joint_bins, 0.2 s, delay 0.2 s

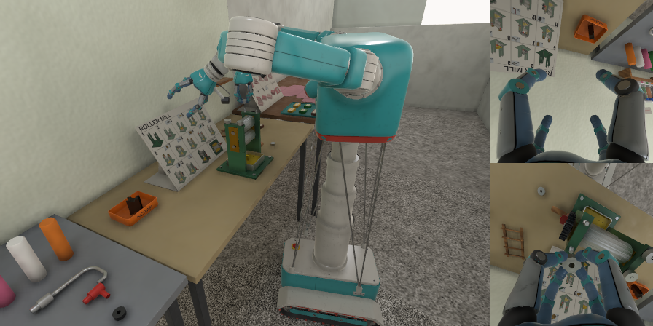R joints 94 44 -80 103 -81 84 -159, 429 -107 286, 1 0 -100, 56 83 0, 21, tips 0 -17 122, 17 0 121, 0 17 122, -17 0 122. L joints 97 67 -85 121 -128 75 -134, 546 237 382, 77 10 -63, -53 66 -54, 96, tips 0 55 123, 55 0 123, 0 -55 123, -55 0 123. Torso joints 491. Base. Camera 152 1015 619, 22 -84 -49, -97 -22 -6

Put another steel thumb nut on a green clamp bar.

127 128 127 128 126 127 128 12 128 128 128 128 128 128 128 128 128 128 128 128 128 128 128 128 128 128 128 195 128 128 128 128 128 128 128 128 128 128 128 128 128 128 128 128
